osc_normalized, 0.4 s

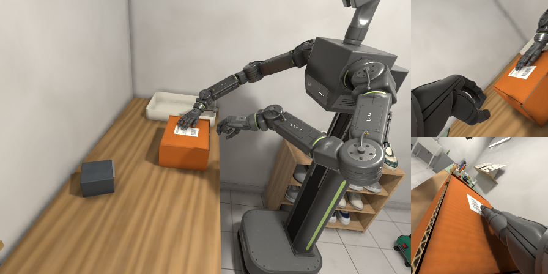R 610 -161 80, 18 27 -94, 51 79 33, 24, tips 47 87 62, 25 119 83, 13 128 86, -14 122 82, -33 103 71. L 492 132 244, 40 -14 -91, -86 29 -42, 22, tips 13 -22 105, 20 -57 105, 5 -57 106, -8 -34 55, -18 -32 50. Base. Camera 652 906 704, -10 -85 -52, -99 5 11

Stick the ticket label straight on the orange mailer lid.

[-0.001, -0.100, 0.319, 0.000, 0.000, 0.000, 0.53, 0.000, 0.000, 0.000, -0.012, 0.025, -0.022, -0.037, 0.001, 0.002, -0.006, 0.013, -0.014, 0.000, 0.000, 0.000, 0.007, 0.007, -0.005, 0.000, 0.000, 0.000, 0.45, 0.000, 0.000, 0.000, 0.000, 0.000, 0.000, 0.000, 0.000, 0.000, 0.000, 0.000, 0.000, 0.000, 0.000, 0.000, 0.000, 0.000, 0.000]
